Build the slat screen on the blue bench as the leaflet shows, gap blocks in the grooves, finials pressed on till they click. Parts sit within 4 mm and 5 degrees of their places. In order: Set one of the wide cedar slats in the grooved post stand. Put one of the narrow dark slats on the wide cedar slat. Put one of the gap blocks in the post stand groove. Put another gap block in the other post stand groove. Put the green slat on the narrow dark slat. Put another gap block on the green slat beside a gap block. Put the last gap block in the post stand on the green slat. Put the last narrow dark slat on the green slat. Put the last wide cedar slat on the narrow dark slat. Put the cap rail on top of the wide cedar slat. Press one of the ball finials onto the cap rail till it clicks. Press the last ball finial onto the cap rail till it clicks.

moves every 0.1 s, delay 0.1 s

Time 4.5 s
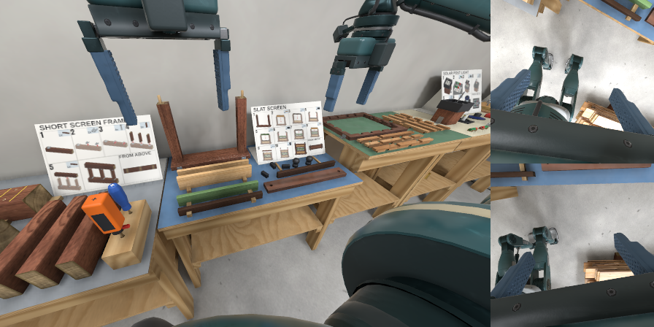C535 R559531350499600500589501546110e603505296 L477521306500600500588500547110e431481248 E472535

hold
R500498500 L500498500
R500493500e500493500 L500493500e500493500
R500486500e500486500 L500486500e500485500
R500480500e500480500 L500480500e500480500
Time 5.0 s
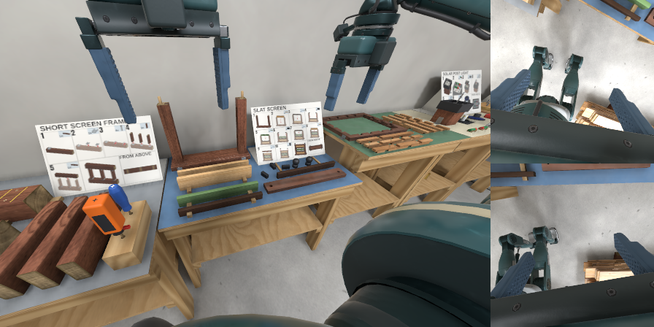C535 R559530350499600500589501546110e603505295 L477520306500600500588500547110e431481248 E472535

R500476500e499477500 L500476500e501479500
R500474500e498476500 L500474500e502479500
R500477500e499478500 L500477500e501480500
R500480500e500479500 L500480500e500480500
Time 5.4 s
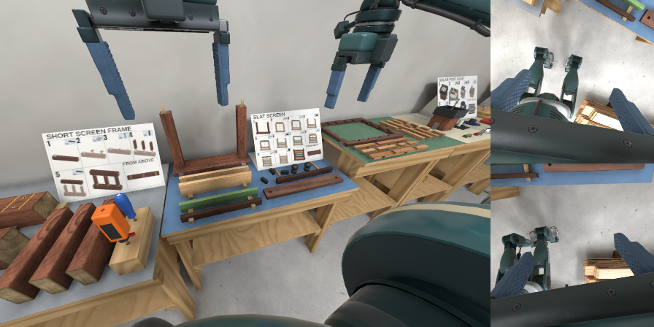C535 R559529350499600500589501546110e602504295 L477519306500600500588500547110e432481248 E472535

R500480500e500480500 L500480500e499480500
R500480500e500481500 L500481500e500480500
R500481500e500481500 L500481500e500480500
R500482500e501481500 L500481500e500480500
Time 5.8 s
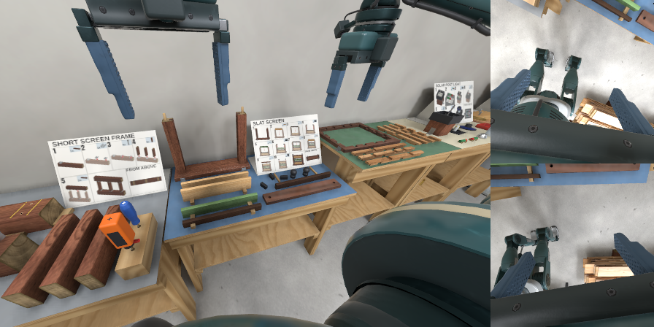C535 R559529350499600500589501546110e602504295 L477519306500600500588500547110e432480248 E472535

R500481500e501480500 L500481500e499480500
R500479500e500479500 L500480500e500480500
R500480500e500480500 L500480500e500480500
R500483500e501482500 L500483500e499480500
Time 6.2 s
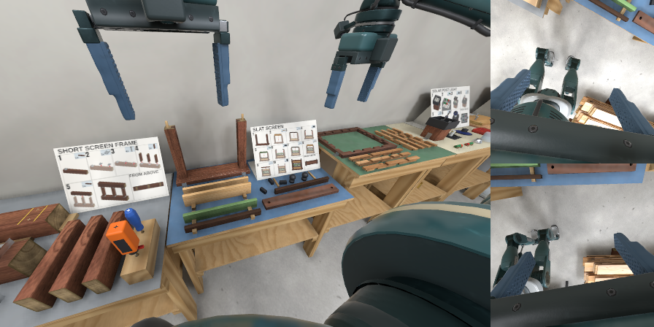C535 R559529350499600500589501546110e602504295 L477519306500600500588500547110e432481248 E472535

R500490500e503487501 L500490500e498483500
L500496500
hold
hold
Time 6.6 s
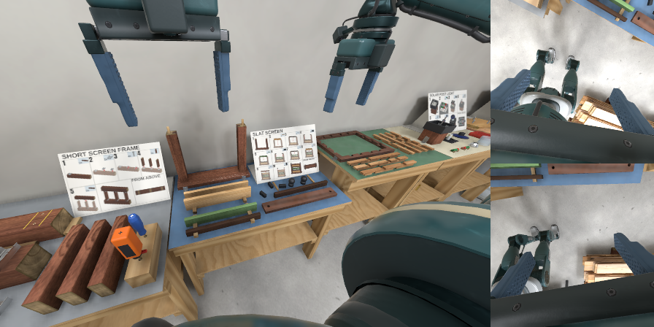C535 R559531350499600500589501546110e603505296 L477521306500600500588500547110e431481248 E472535

hold
hold
hold
B502497497
B506494493
